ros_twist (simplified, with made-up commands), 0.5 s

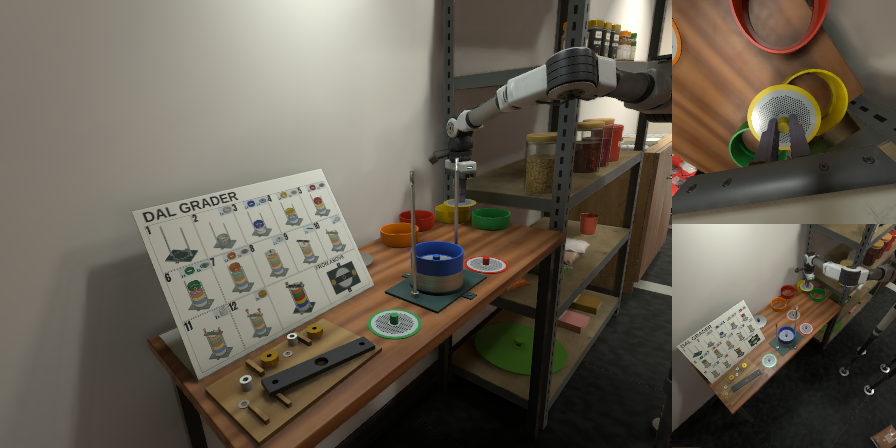R 703 215 86, -1 1 -100, 87 -49 -1, 15. Base. Camera 74 1286 407, 73 -62 -30, -67 -74 -9

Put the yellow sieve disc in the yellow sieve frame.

twist: {linear: {x: 0.063, y: -0.035, z: -0.029}, angular: {x: 0.00, y: 0.00, z: 0.00}}
gripper: {position: 0.000}
cmd_vel: {linear: {x: 0.000, y: 0.000}, angular: {z: 0.000}}
